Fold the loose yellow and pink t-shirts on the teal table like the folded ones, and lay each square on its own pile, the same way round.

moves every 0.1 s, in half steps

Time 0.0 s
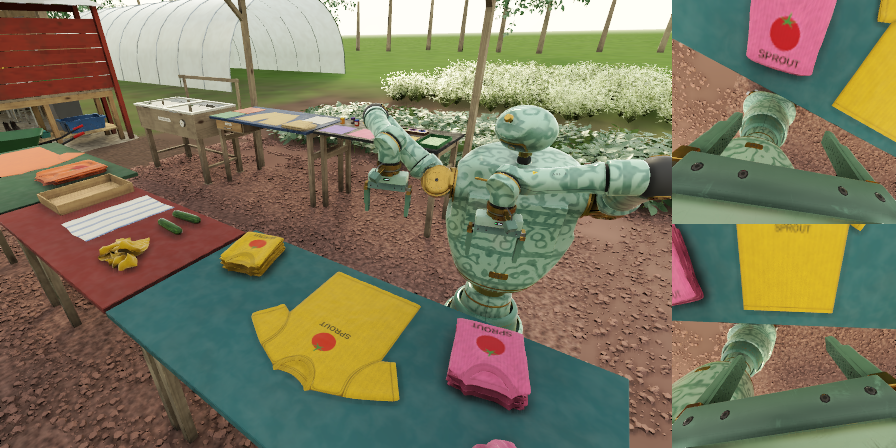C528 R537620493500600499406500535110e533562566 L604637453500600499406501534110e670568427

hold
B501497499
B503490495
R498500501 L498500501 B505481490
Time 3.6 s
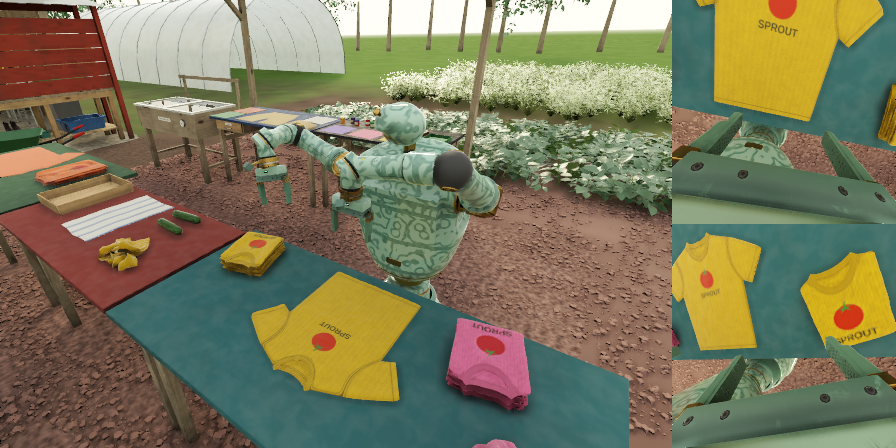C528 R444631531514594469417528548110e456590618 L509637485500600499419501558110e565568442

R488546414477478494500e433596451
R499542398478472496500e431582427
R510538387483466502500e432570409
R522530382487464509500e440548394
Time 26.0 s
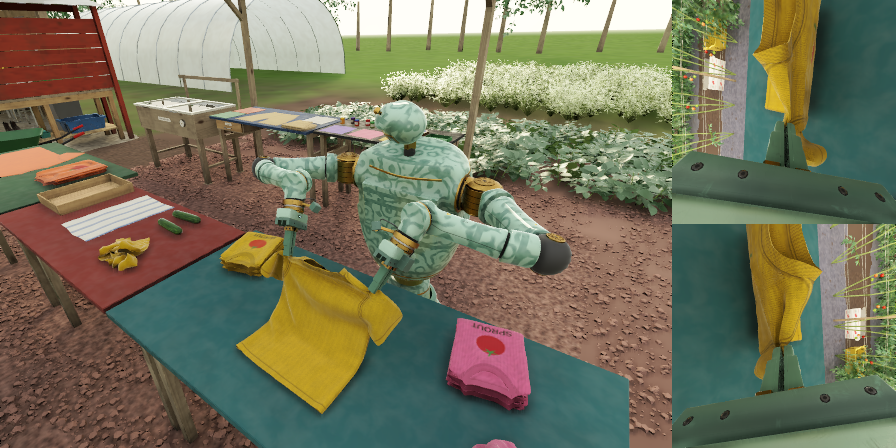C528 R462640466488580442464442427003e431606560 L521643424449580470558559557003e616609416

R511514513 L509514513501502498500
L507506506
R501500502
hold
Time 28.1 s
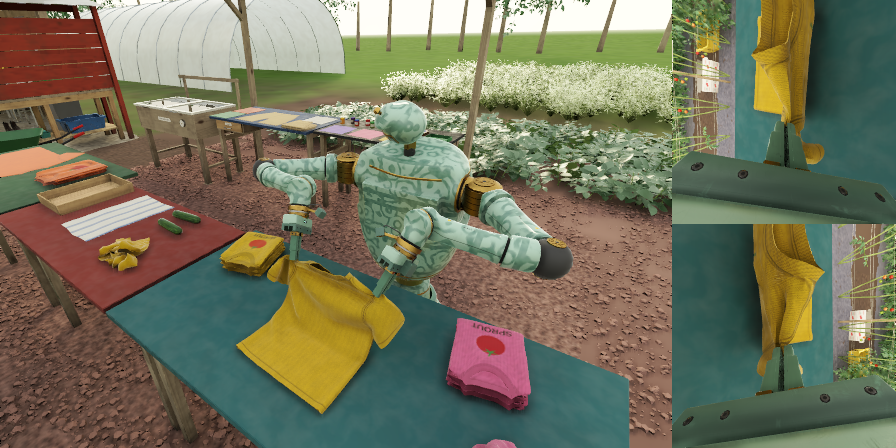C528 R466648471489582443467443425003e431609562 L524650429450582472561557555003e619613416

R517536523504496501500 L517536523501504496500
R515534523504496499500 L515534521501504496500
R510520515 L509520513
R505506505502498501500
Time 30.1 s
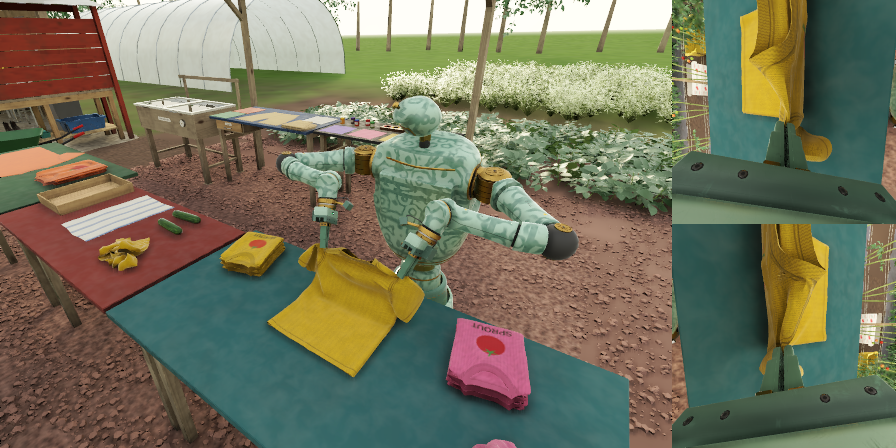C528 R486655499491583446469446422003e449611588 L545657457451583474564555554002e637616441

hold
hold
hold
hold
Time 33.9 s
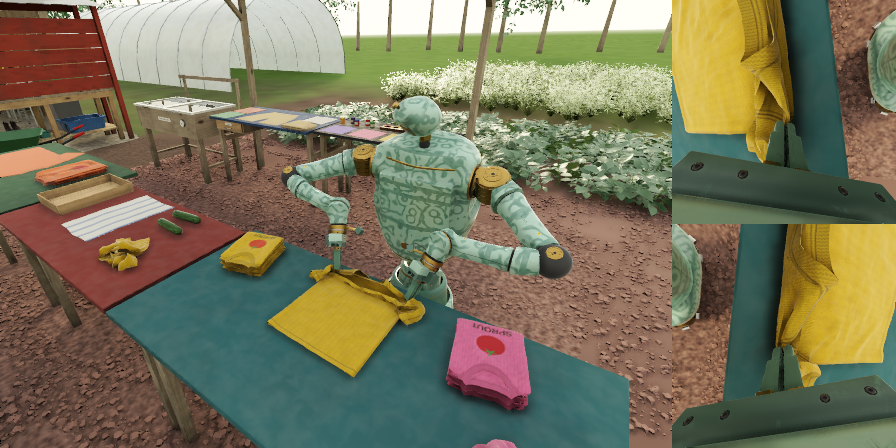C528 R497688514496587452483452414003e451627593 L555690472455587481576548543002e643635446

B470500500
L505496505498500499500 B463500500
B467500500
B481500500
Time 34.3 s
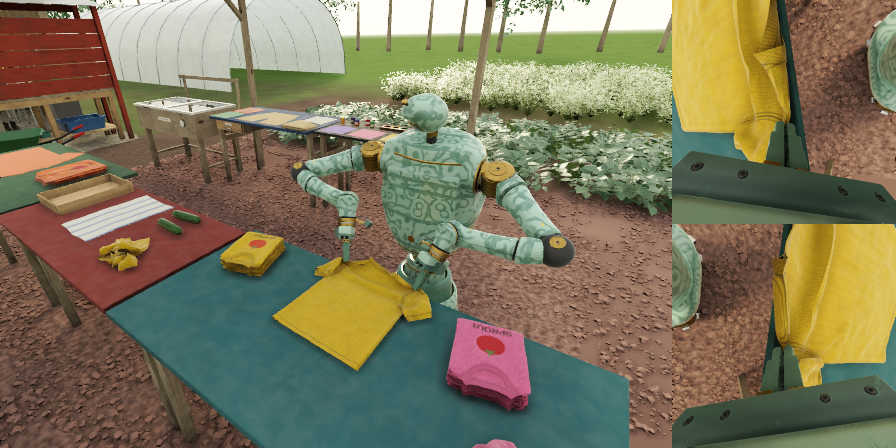C528 R506687526496587451484451414003e459627604 L564689484455587480576549542002e650635457

hold
hold
hold
hold
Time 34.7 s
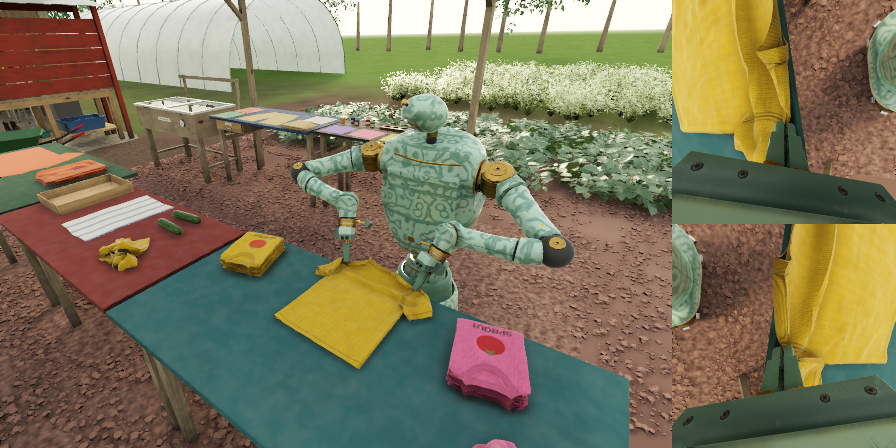C528 R506687526496587451483452414003e460627605 L564690484455587481577548542002e651635458

hold
hold
hold
hold
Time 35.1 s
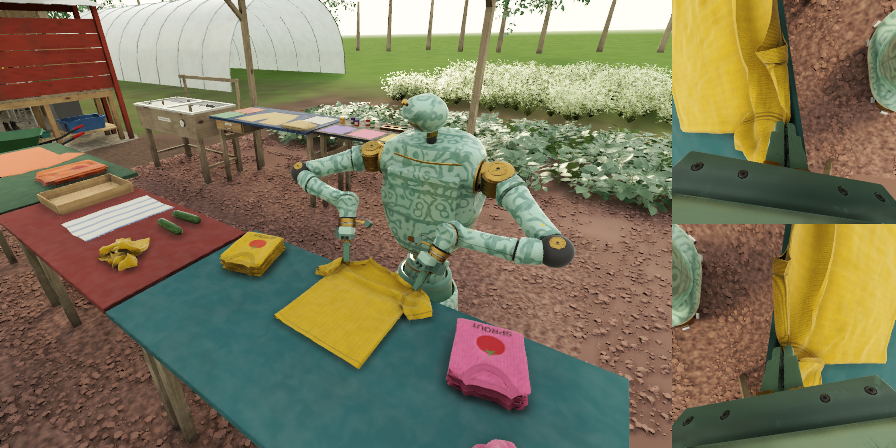C528 R506687526496587451483451414003e460627605 L564690484455587481577548542002e651635458

R500498500500500500510 L500498500500500500510
R500496500500500500512 L500496500500500500513
hold
hold
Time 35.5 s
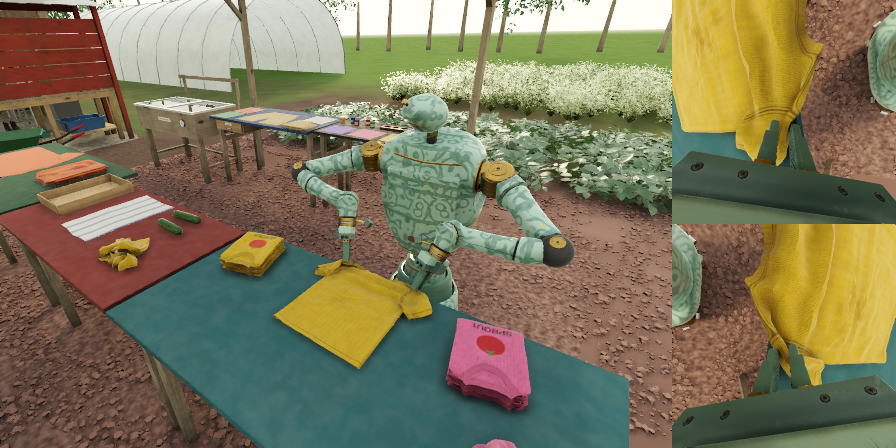C528 R506687526496587451483452414015e460627606 L564689484455587481577548542015e651635458

hold
R500498500500500500507 L500498500500500500507
hold
R500496500500500500508 L501498502500500500508
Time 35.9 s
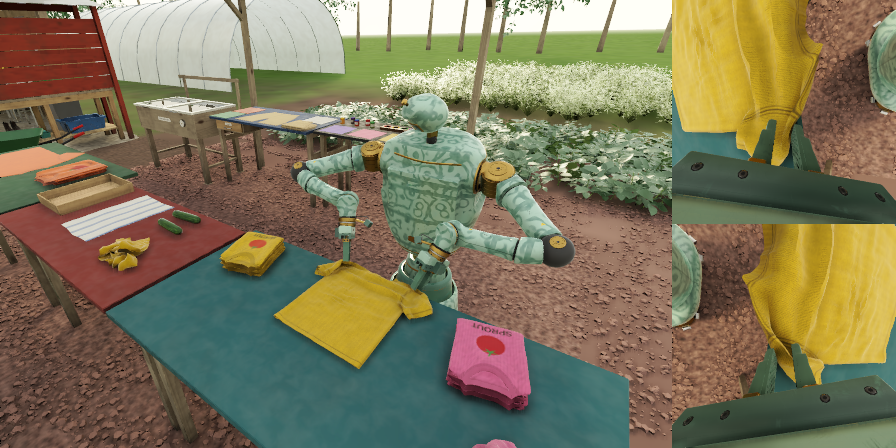C528 R506687526496587452483452414030e460627606 L564689484455587481577548542031e651634458

L501496502
R501496502 L502494501
R503488505 L504488501
R502476509502500499506 L507478504502500499506
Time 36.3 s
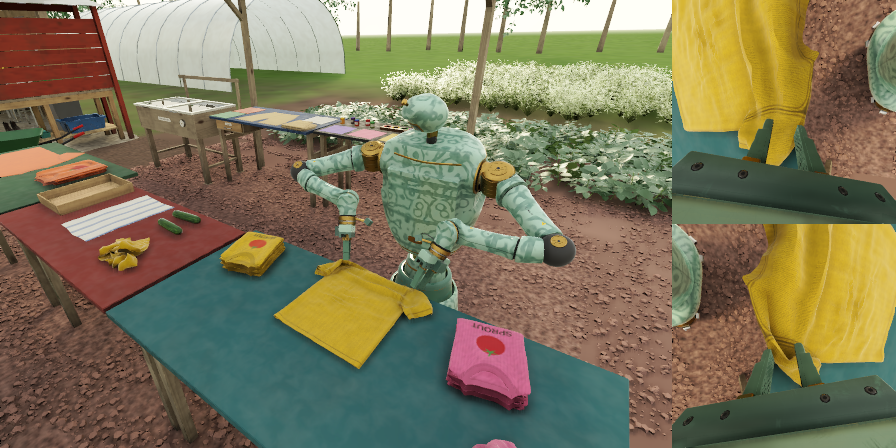C528 R506685527496587452483452414036e460626606 L565687484455588481577548542037e651634458

R502468509505498495500 L512464508505502495500
R500478506 L514458508505502495500
R499492502502500499500 L511472505503500497500
R500498500 L503490503502500499500
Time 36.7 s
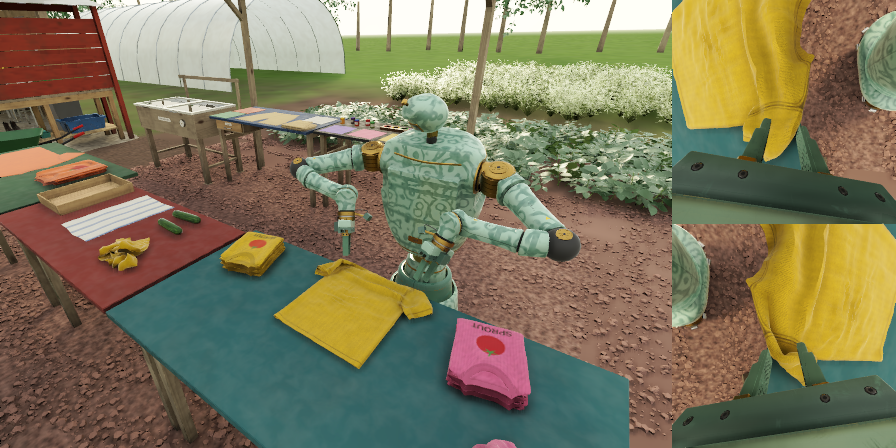C528 R506681528498589454483454413036e459623607 L567680485458589484578545543036e652629457

hold
hold
hold
hold
R498494499501504498500 L498494499502496499500
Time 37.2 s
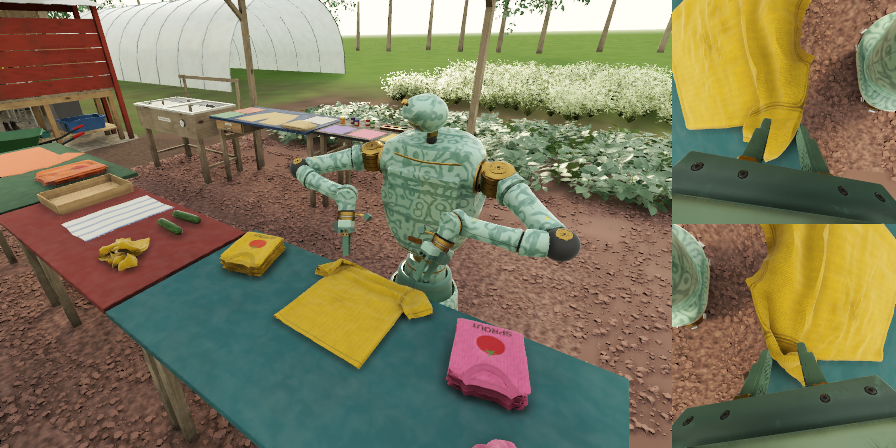C528 R506681527498589454483455413036e459623606 L567680485458589485578544544036e652629457

R494488500504510495500 L495488496505490497500
R488482499506516491500 L491482494509484498500
R486476496507520489503 L488476492511480497503
R485470494509526488500 L486472492514474495500
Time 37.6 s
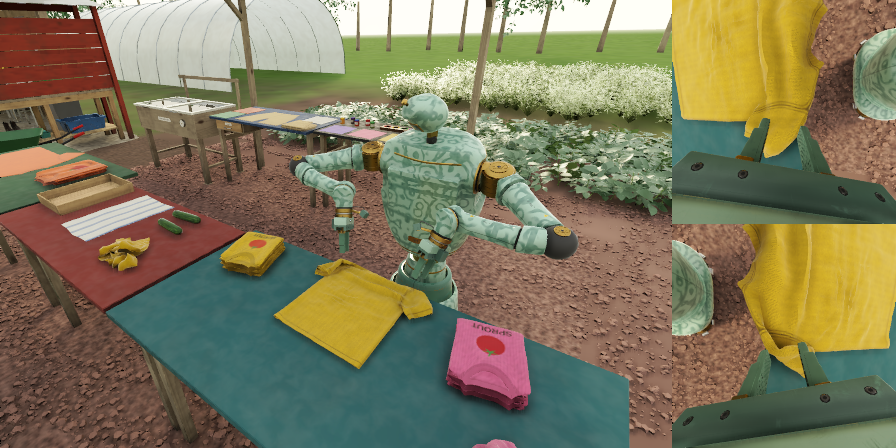C528 R503677527499591459468460414039e459621606 L564676484462591486572539557039e649626455

R481468493509530488500 L484470489516470494500
R481470493509530488500 L483472487516468496500
R482472491509530488500 L480474488514468495500
R483480487508532488500 L483480487511468497500
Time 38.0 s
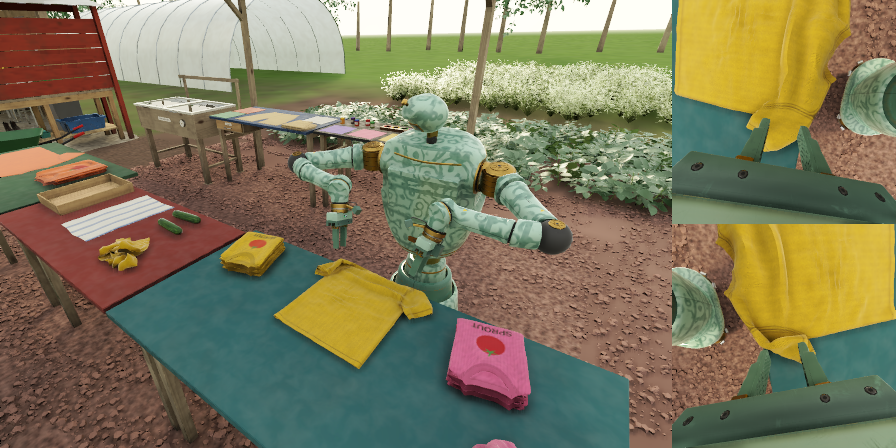C528 R499670525498594465446470422039e458616603 L560670481468594488557529577039e642620453

R485488486505534489500 L483488487511468497500
R487492486505534491500 L483494485511466499500
R488496484504534493500 L481496485508466500500
R488500482502534494500 L481498485508466500500
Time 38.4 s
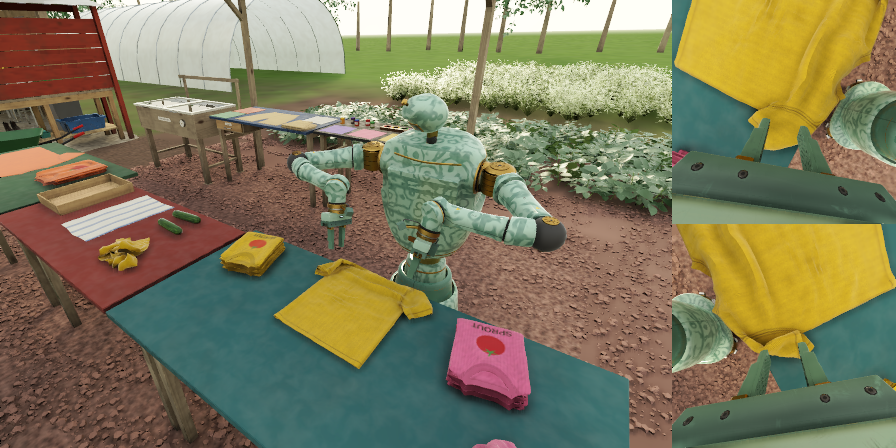C528 R496669521496595469425477438039e458614599 L556669478472595487536523591039e637618453

R488500482502534494500 L481498485508466500500
R488500482502534492500 L481498485506466502500
R488498482502534492500 L481500485506466502500
R487498480500534494500 L481500485508466502500
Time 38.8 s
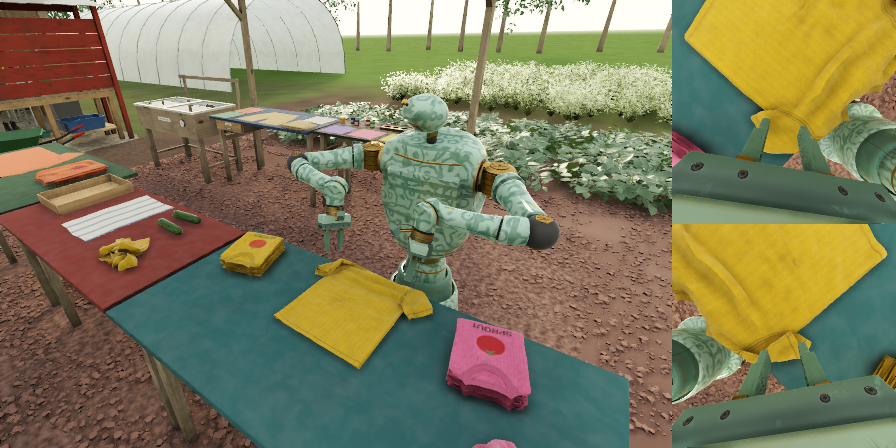C528 R493669517494596472411482459039e458614595 L552669474475596485511518598039e632616452

R487500480500534494500 L482498483508466502500
R489500480500534494500 L482498483506466502500
R489498480500534494500 L481498485506466502500
R487498480499534496500 L481500485506466502500
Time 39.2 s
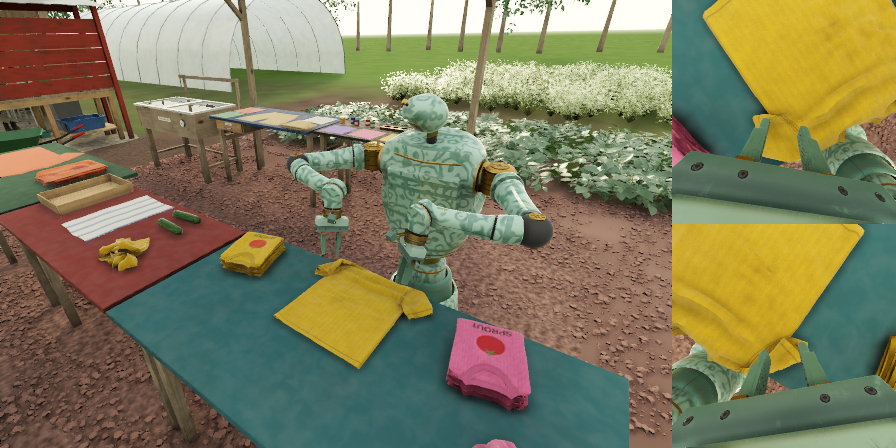C528 R491669513492596473402487484039e459613590 L548669470478596484485513598039e628615453

R487500478499534496500 L482500483506466502500
R488500476500534494500 L482498483506466502500
R490498477500534494500 L482498483505466504500
R490498477499534496500e505488474 L482498483505466504500
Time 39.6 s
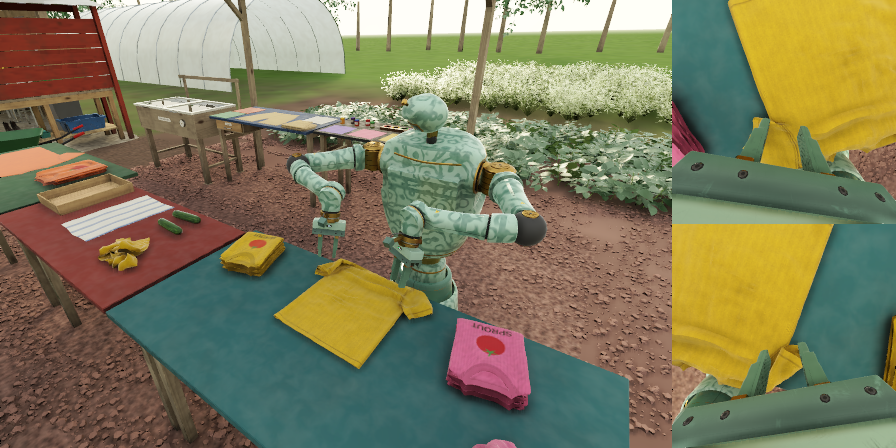C528 R488669507489596476401491510039e459612585 L544670466481597482459509591039e624613453

R490498475497534495500e504488476 L482498481503466503500
R490500475497534495500 L481498480503466503500
R488498474497534495500 L481498480505466505500
R491498473497534495500 L482498481505466505500
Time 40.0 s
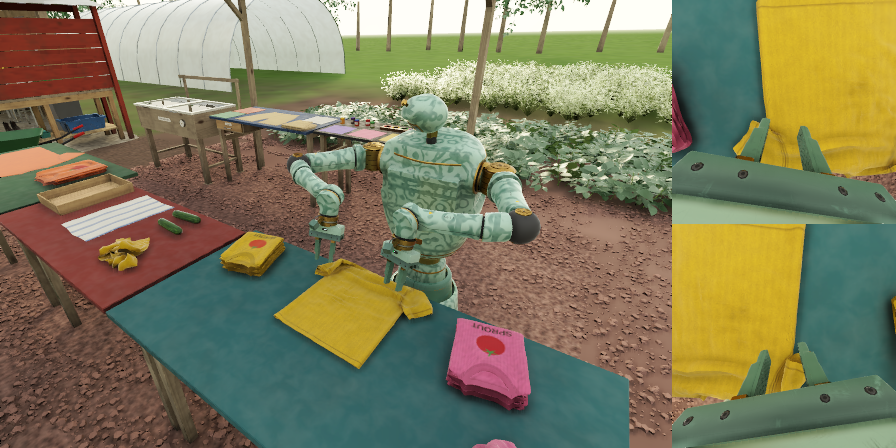C528 R485669501487597477406496535039e461610580 L540669462483597481437504578039e619612454

R493500473497534495500 L484500481503466503500
R495500474497530497500 L484500483503470503500
R494498478497526497500 L485498486503474505500
R495498482499520498500 L489498489501480504500
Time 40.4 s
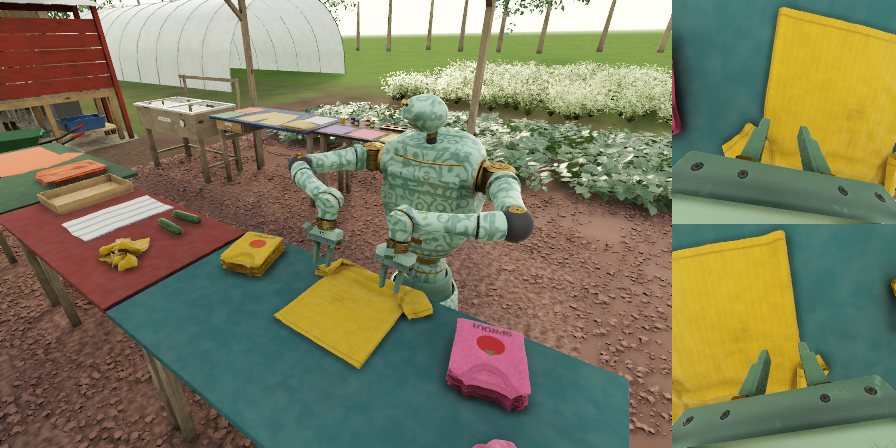C528 R484669496485597479416499555039e462609574 L536670458485597479422501562039e616611454

R499498487499514498500 L494498492501486502500
R500498494 L497498497
hold
hold
hold
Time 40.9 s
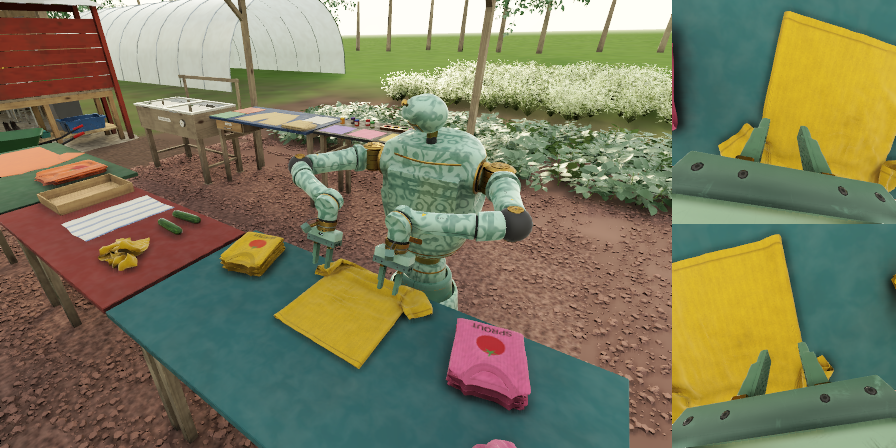C528 R484669495485597479419500558039e463609572 L536669457485597479419500559039e615611455

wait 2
B501500500
B503499500
B506499500
B509499500
